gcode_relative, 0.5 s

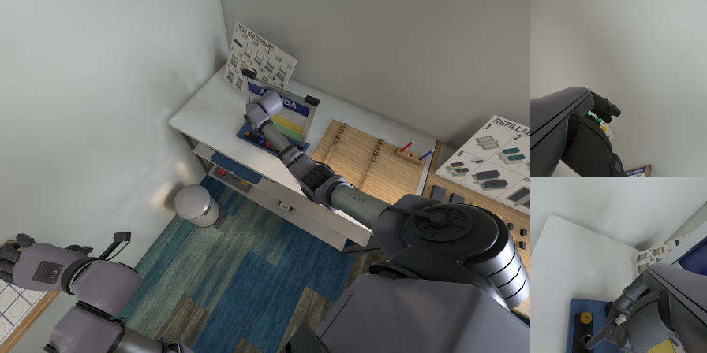R 653 -411 162, 2 2 -100, 96 -28 2, 5, tips 15 35 124, 21 56 126, 5 55 124, -12 43 56, -28 40 51. L 560 273 397, 65 29 -71, -56 -45 -69, 96, tips 15 12 123, 26 -105 124, 5 -106 125, -16 -106 122, -40 -102 103. Base. Camera 203 -41 869, 29 -28 -92, -70 -71 0

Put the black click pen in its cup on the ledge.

T1 G91 G1 X6.9 Y-3.2 Z-1.0 A-1.2 B-0.9 C0.7 S0.0
